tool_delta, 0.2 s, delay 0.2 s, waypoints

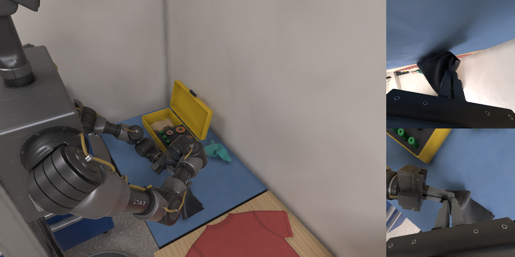R -31 941 824, -3 95 31, 99 8 -14, 7. L -40 1003 837, 77 34 -54, 64 -44 63, 2. Base. Camera 1072, 2 65 76, 100 -3 0

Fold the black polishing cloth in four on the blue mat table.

R500501493500500500526 L500501500499500500503 B500500500
